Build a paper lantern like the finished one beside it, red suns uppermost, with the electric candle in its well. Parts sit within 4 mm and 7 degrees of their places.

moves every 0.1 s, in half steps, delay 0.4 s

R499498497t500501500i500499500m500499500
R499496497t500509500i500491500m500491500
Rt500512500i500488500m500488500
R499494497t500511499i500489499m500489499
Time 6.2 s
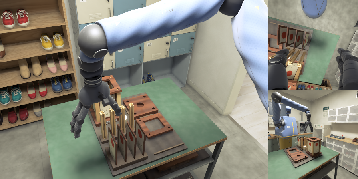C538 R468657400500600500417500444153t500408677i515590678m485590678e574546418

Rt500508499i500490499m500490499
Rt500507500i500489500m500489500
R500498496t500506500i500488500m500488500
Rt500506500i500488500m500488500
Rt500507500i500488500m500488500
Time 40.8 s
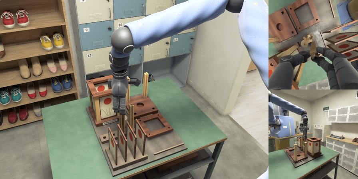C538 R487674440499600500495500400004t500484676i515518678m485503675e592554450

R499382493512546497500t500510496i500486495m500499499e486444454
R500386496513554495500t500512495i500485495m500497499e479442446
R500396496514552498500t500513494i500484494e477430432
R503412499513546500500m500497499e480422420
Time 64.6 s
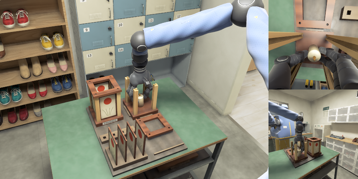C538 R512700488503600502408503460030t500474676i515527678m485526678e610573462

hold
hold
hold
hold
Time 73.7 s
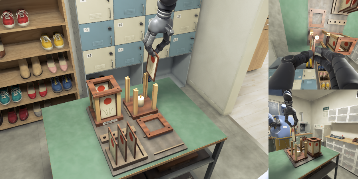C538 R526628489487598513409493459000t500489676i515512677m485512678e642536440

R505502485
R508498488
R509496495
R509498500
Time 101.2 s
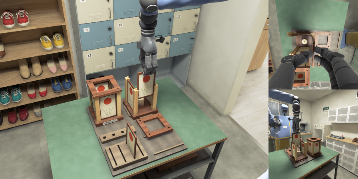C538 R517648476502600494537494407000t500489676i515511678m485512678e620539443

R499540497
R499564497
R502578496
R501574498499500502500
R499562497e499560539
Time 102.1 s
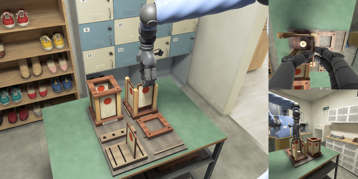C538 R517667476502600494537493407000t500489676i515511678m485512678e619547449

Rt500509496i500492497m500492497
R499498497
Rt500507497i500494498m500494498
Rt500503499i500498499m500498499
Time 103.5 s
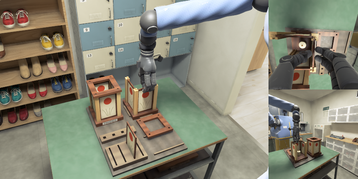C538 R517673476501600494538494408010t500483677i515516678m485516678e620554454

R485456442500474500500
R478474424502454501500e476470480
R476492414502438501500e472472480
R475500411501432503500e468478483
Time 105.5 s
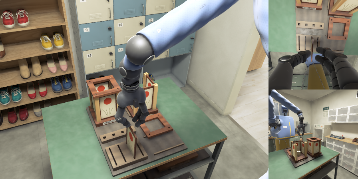C538 R500670411503600503592497540014t500481677i515518678m485517678e594533435

R501526494503502495500
R500530496
R499526497t500504500i500496500m500497500
R501518498t500505500i500495500m500496500
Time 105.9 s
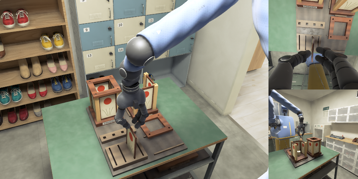C538 R500671411502600501591498541014t500481677i515518678m485517678e594534436

R502512496t500505500i500495500m500496500
R500506496t500505500i500495500m500496500
R497500496t500505500i500495500m500496500
R495498496t500499500i500499500m500496500
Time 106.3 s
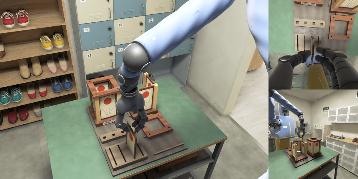C538 R500677411505600502592495540013t500482677i515517678m485517678e590537437

Rt500502498i500497498m500499499
Rt500507497i500494497m500496498
R499498497t500512495i500492497m500494497
hold
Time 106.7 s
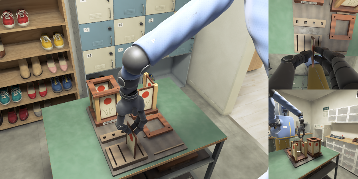C538 R500679411505600502592495540003t500487677i515512679m485513678e589538437

Ri500492497m500493497
R501494498
R501480498
R501460498e512482488
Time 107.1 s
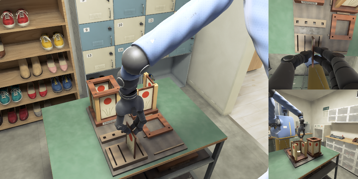C538 R499679410504600502592495540000t500488676i515511678m485512678e588538437

R502442496e520472481
R501428498500504500500e525468479
R502412505499512502500e536468479
R502400514499520502500e544468481
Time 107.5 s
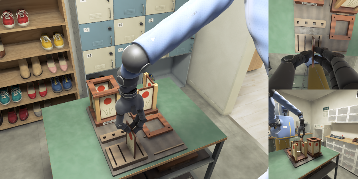C538 R499676411504600502592495540000t500488676i515511678m485511677e589537437

R506398529498530504500e550474488
R507408541496538505500e551484495
R510420558496544505500
R512428570496546503500
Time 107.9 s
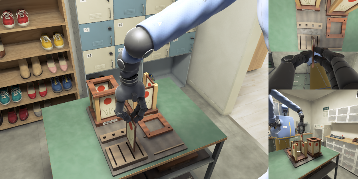C538 R499659412503600502594496534000t500488676i515511678m485511677e596530432

R515440582496548503500
R514450593496550505500
R516458602494552504500e527516517
R516466607495552502500
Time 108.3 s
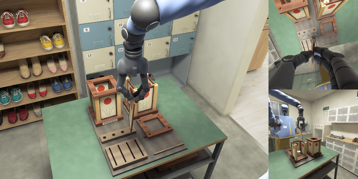C538 R501640422500600499600500506000t500488676i515511678m485511677e609525430

R516468607495552502500
R516468607495552502500
R518468608495552502500
R516470607493552501500e488518516
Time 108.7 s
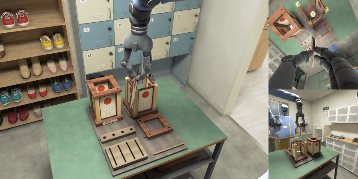C538 R504630444496600494595502468000t500488676i515511678m485511677e619527433

R516470607491552500500e478516514
R514470606493550501500
R513480603494542499500
R513494595496532498500e448506502
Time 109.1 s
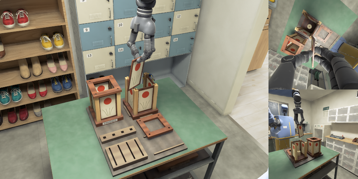C538 R508623468491599491575501434000t500488676i515511678m485511677e622531437

R507518574498520499500e454508503
R506536549500512500500e470522517
R504544524
R501538507
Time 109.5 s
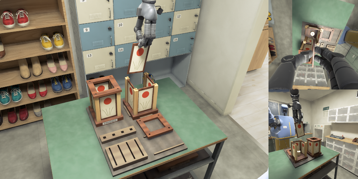C538 R511619492487598487548495413000t500488676i515511678m485511677e619535440

R499520497
R498506495
hold
hold
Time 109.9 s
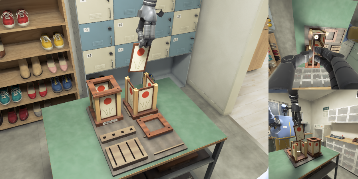C538 R512626502486598487541493409000t500488676i515511678m485511677e615537442

R498504499499502497500
R495512502
R494518499499502497500
R499514497
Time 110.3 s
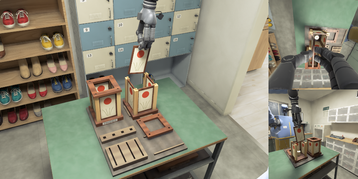C538 R512628502486598487541494409000t500488676i515511678m485511677e616539443

R505506498
R511500501
R507498503
R502498505
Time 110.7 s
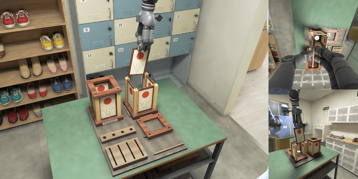C538 R511632503488598487540493408000t500488676i515511678m485511677e613540444

R497498505
R496498505
R499498502501500498500
R501500498503500495500
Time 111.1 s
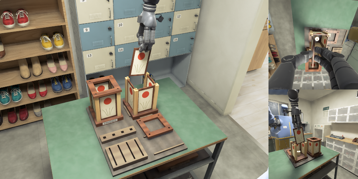C538 R513632504488598487540493409000t500488676i515511678m485511677e614541444

R491504491505500489500
R476506486508500482500
R468508483509500480500
R470506484508500482500
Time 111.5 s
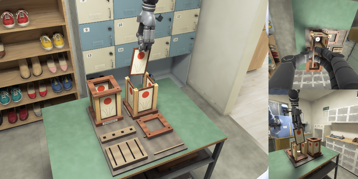C538 R513632505489598487540493408000t500488676i515511678m485511677e612541444

R480504486505500489500
R487500490
R497498492
R501498489
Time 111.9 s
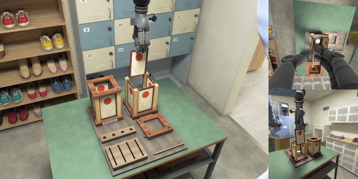C538 R508634503500600492539493408000t500488676i515511678m485511677e600538440

R502498486
R503498488
R500500496
R497506501
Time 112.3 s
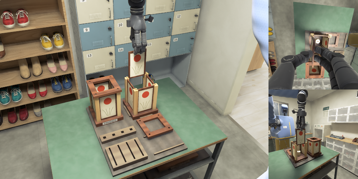C538 R506635502504600494539493408000t500488676i515511678m485511677e594538438

R497520501
R499534497
R500544496
R500546496
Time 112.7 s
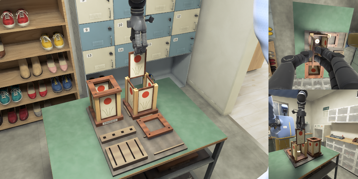C538 R506635501503600494539493408000t500488676i515511678m485511677e595537439

R499538497
R499526497
R500510496
hold
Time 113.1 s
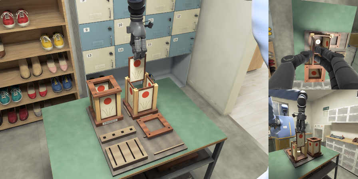C538 R506643501504600494539493408000t500488676i515511678m485511677e596541442

hold
hold
R499518497
R499542497e488526516
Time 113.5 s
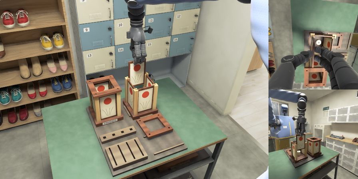C538 R506648501504600494539493408000t500488676i515511678m485511677e597544444

R500566496e492536523
R500576496
R502574496
R501562498
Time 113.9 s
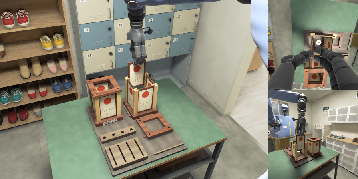C538 R506651501503600494539493408000t500488676i515511678m485511677e597545445

R500544496
R499528493e498534519
R500512496
hold
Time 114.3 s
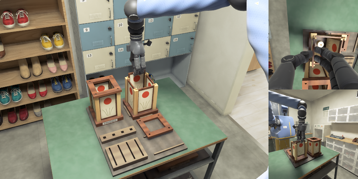C538 R506667502504600494539493408000t500488676i515511678m485511677e598552450

hold
hold
Rt500505498i500496498m500496498
Rt500501500i500499500m500499500
